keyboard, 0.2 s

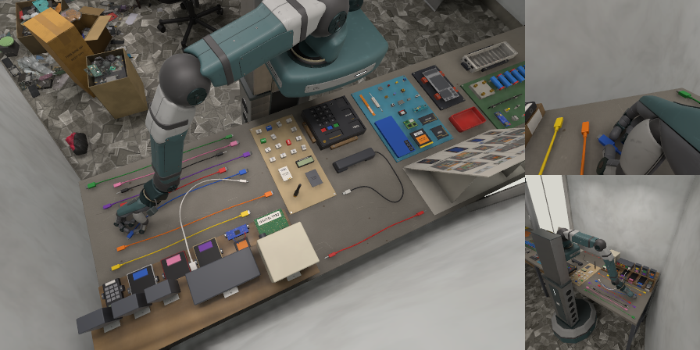R -395 889 152, -10 72 -69, -99 0 14, 4, tips 17 32 107, 18 58 108, 7 43 74. Base. Camera 1690, 3 93 38, 100 -3 0

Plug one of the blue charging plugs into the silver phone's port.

> x4 thumb 1 1 -2 index 1 -1 -1 middle 0 0 -2
